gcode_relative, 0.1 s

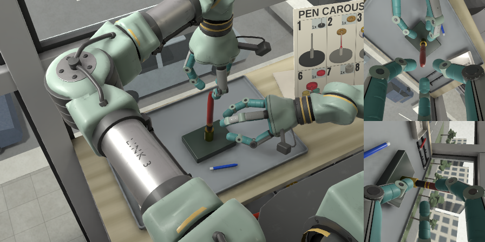R 479 -16 93, 47 81 -35, 58 1 82, 39, tips 0 -28 147, 24 14 146, -24 14 146. L 506 18 212, 0 0 -100, -99 17 0, 30, tips 0 23 146, 20 -11 147, -20 -11 147. Base. Camera -8 326 832, 57 -26 -78, -44 -90 -2

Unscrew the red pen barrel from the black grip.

T1 G91 G1 X2.0 Y2.7 Z-2.3 A0.0 B0.0 C0.0 S39.6
T2 G91 G1 X0.5 Y-0.6 Z-9.8 A0.0 B0.0 C-2.8 S30.2
